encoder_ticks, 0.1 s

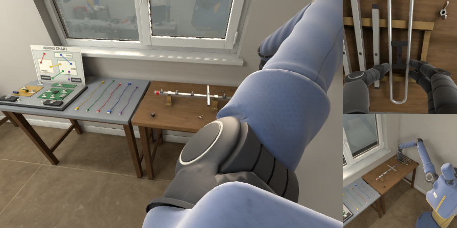R joints 37 118 -98 70 -39 38 42, 6 -1142 29, 0 0 -100, 95 30 0, 46, tips 0 -36 176, 15 31 178, -15 33 178. Torso joints 588. Base. Head -63 40. Camera 88 -87 654, 35 -68 -64, -89 -45 0
2473,3389,928,2848,1607,2475,2522,46,0,-36,176,15,31,178,-15,33,178,588,0,0,2048,1332,2501

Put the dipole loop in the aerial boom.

2471,3392,932,2850,1605,2476,2522,31,0,-17,170,15,17,174,-15,18,174,588,0,0,2048,1332,2501
